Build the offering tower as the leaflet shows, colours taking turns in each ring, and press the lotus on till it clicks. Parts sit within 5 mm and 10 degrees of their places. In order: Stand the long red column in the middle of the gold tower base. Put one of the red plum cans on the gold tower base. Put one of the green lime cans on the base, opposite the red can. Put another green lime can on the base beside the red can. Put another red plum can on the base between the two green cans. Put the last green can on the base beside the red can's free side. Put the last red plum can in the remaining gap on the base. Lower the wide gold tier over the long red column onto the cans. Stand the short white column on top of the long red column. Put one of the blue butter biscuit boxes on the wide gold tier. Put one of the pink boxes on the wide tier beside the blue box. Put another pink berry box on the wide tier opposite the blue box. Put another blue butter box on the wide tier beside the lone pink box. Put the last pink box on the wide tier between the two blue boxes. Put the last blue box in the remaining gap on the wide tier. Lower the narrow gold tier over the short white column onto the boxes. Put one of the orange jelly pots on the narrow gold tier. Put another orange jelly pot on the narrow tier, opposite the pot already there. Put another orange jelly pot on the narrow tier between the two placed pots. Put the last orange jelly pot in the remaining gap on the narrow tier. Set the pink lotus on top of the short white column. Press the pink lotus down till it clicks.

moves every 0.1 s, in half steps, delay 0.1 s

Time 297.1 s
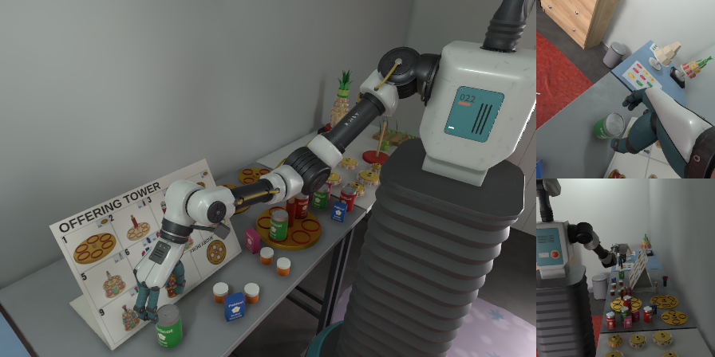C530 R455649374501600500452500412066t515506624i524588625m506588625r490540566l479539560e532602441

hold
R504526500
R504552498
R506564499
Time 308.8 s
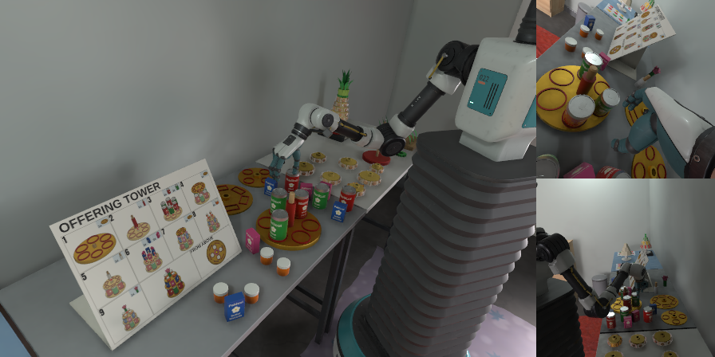C530 R524645514500600499420499441067t514506624i523587625m506588625r490541565l479539559e618619539

R541518614502512500500
R537516600502510500500
R527514575502508500500
R518510544500504500500
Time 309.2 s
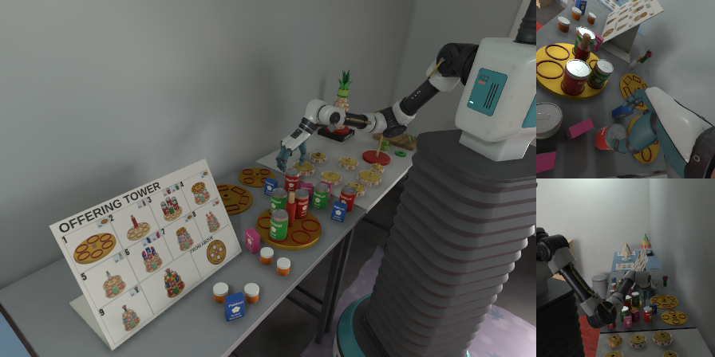C530 R532648536500600499415499447067t514506624i523587625m506588625r490540566l479539559e629610571

hold
hold
R502500498
hold
R502504500
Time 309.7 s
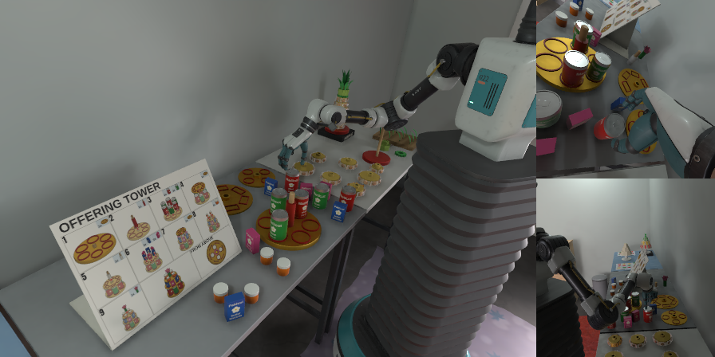C530 R532649539500600499415499447067t514506624i523587625m506588625r490540566l479539559e630608574

R502528498
R502552496502502498500
R504562496
R502554496
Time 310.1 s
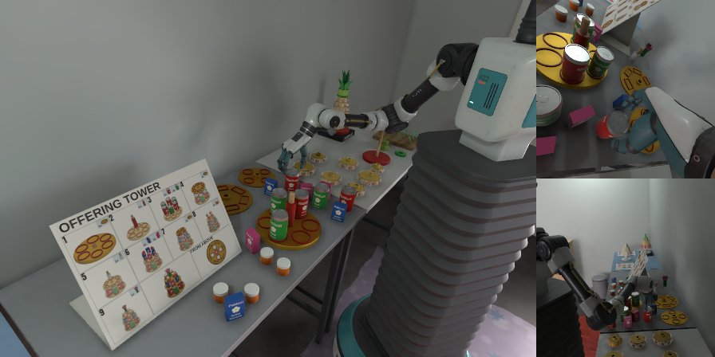C530 R532656539501600500415501448067t514506624i523587625m506588625r490540566l479539559e631612569

R502534498
hold
hold
hold
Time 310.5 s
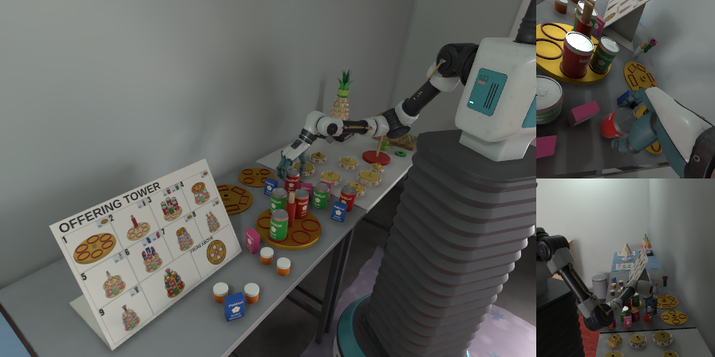C530 R532660539501600500415501448067t514506624i523587625m506588625r490540566l479539559e631613567

Rt501505500i500495500m500495500
hold
Rt500505500i500495500m500495500
Rt500505500i500495500m500495500
Ri500495500m500495500
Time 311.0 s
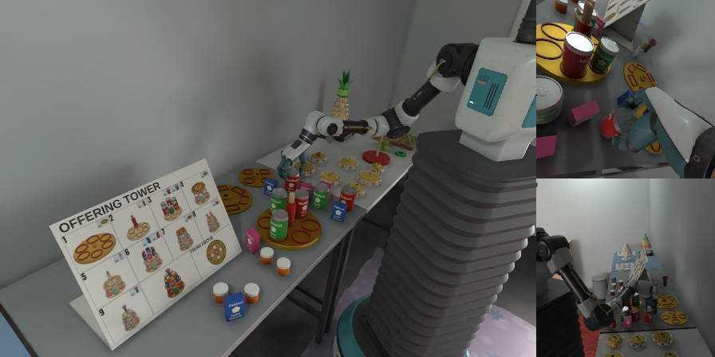C530 R532660539501600500415501448054t515512624i523581625m506582625r490540566l479539559e631613567

Rt500504500i500495500m500495500
Rt500504500i500495500m500495500
Rt500499500i501500500m500499500
Rt500508499i500497499m500497499r500500499
Rt501516498i499494499m500494498r500500497l500501498
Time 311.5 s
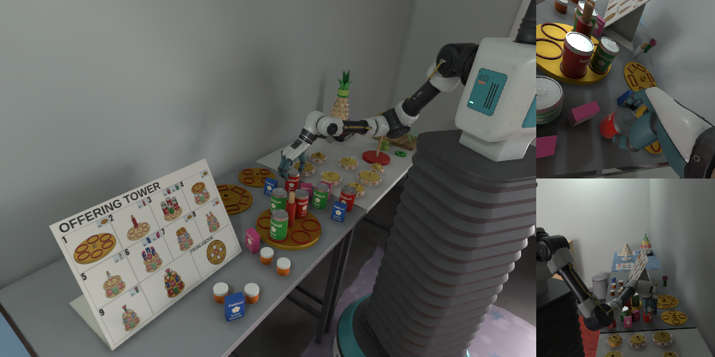C530 R532660539501600500415501448048t515514624i524577625m506577625r490540566l479539559e631613567

R502498498t502521497i499491499m500491498l501500497
R502484496i499491499r500500497l501500497
R501464490t501521496i499489498m500489497r500500497l501500498
R492436473500502500500t501520496r500500497l500500498
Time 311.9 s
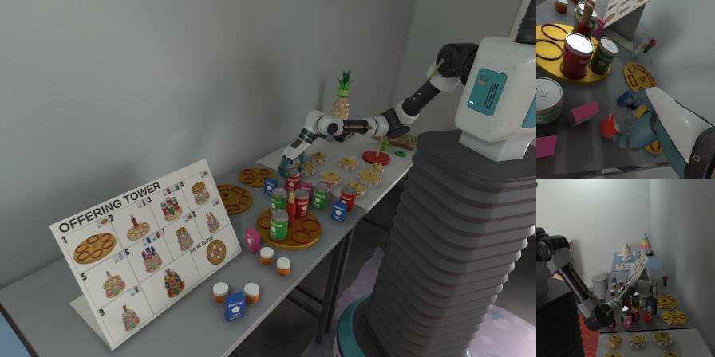C530 R532658538501600500415501448046t515516624i524577625m506577625r490540562l479539556e631613568

R484414454r500500497l500500498
R474408431500504500500
R470414417500504500500r500501497l500501498
R467424406500506500500
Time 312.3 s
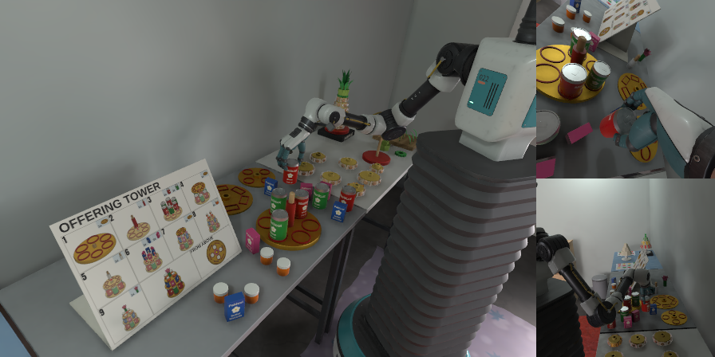C530 R528642527501600500413501450045t515516624i524577625m506577625r491540559l479539553e623615558

R465430402500506500500
R463438398500506500500m500490498r499501499l500501499
R462444394500506500500
R460454392500506500500
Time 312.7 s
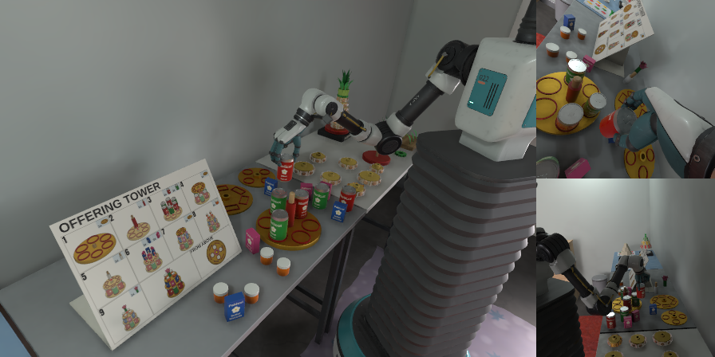C530 R521630509501600500411501454045t515516624i524577625m506577625r490541557l478541552e612618532

R460466390500506500500t502521496r500501499l500501499
R462490394500506502500
R465516400500506502500
R472550417
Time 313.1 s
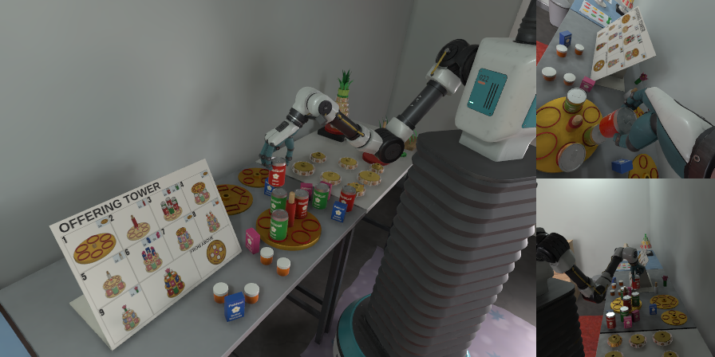C530 R513627489501600499410501457045t515516624i524577625m506577625r490542556l478542551e606613509

R478576436500504500500
R486600456
R492608473
R499592488500502502500
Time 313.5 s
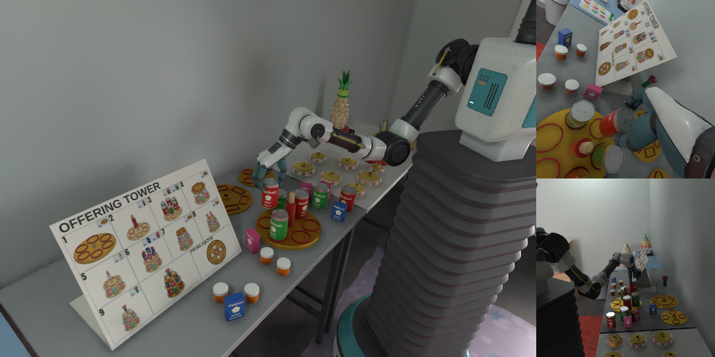C530 R509644480502600500409501458045t515516624i524577625m506577625r490542556l478542551e607612503

R502564496
R502532498
hold
hold
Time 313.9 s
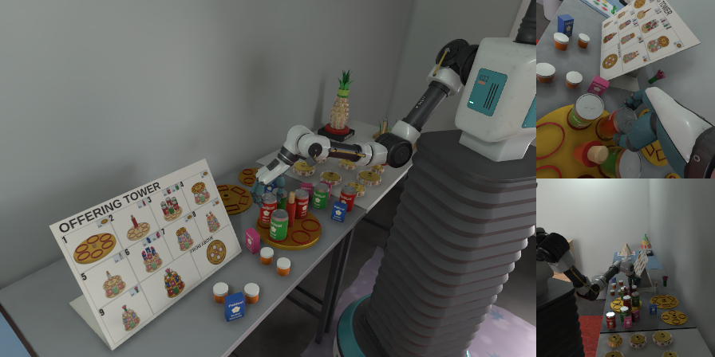C530 R509652479501600499409501459045t515516624i524577625m506577625r490542556l478542551e609613503

hold
hold
hold
R502500500
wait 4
R504502500
R504506500502500502500
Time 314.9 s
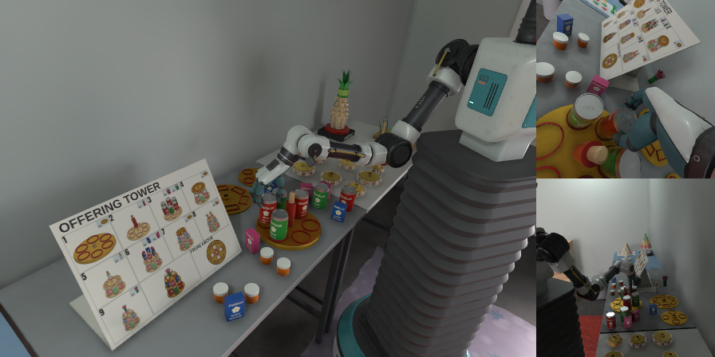C530 R509652479501600499409500459045t515516624i524577625m506577625r490542556l478542551e609613503

R504510500
R504512498
R504514498
R502514498t503521496i498489499r500501500
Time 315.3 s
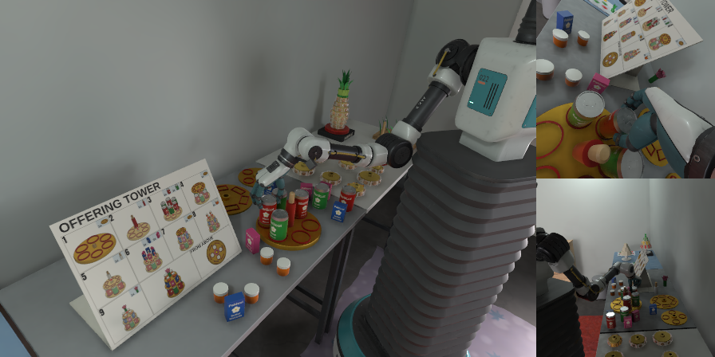C530 R509655480500600500409500459045t515516624i524577625m506577625r490542556l478542551e609614503

R502512498
R502510498
hold
hold
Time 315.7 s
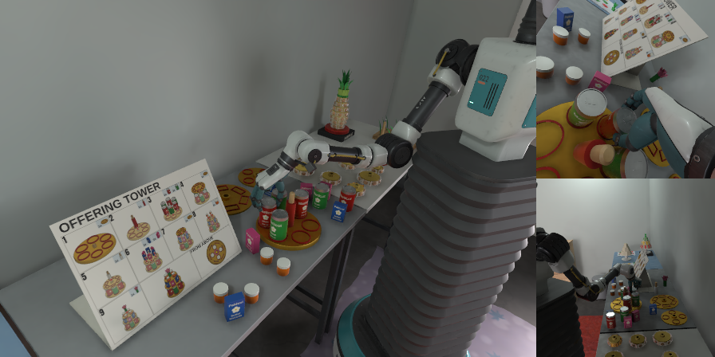C530 R509656480500600500409500459045t516516624i524577626m506577625r490543556l478542551e609614503

hold
R504504498t501511499i499494499m500495499
Rt500499500i500499500m500499500
Rt500498500i500502500m500502500
Rt500496500i500504500m500504500
Rt500491500i500511500m500511500r500499502l500499501
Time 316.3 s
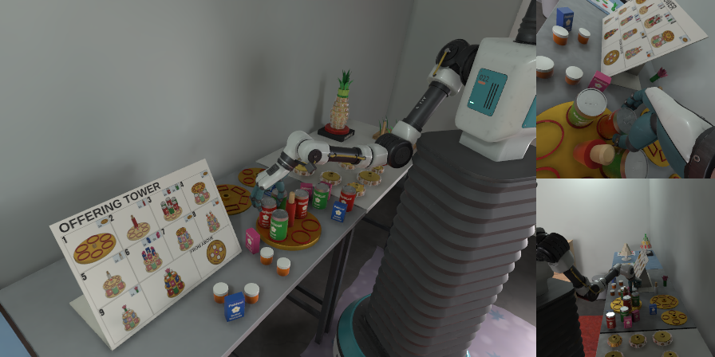C530 R509657480500600500409500459050t516514625i524579626m506579625r490543556l478542551e610614504

R502500498m500510500r500498504l501497503
Rt499495500i500505500m500506500r500499503l500499504
Rm500501500r500499506l500499503
R502492498l500500502
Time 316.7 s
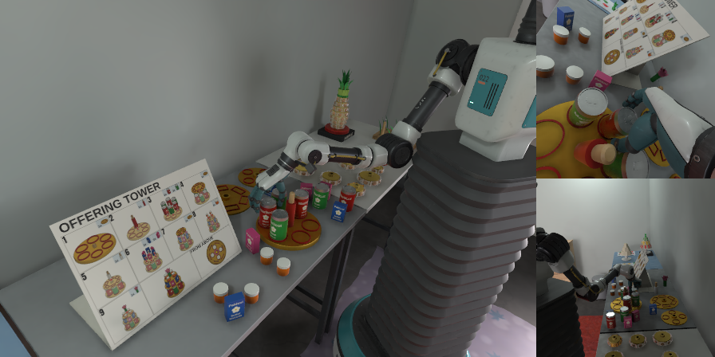C530 R509657480500600500409500459067t516505625i524588626m506588626r490541560l478540554e609614503

R504476500r500499505l500500503
R515456507500498500500r500500502
R530442519500494500500r500500502l501500502
R553444535500490500500l501500502
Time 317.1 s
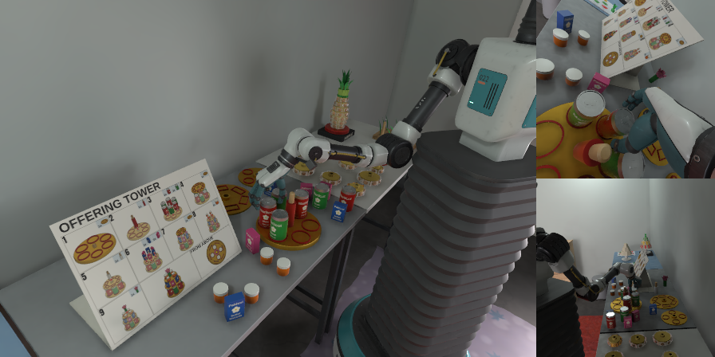C530 R510652480500600500409500459067t515505625i524588626m506588626r490540565l478540558e611615504

R572452549500488500500
R589468561500484498500
R594482563500482498500l500499501
R598494566500482498500
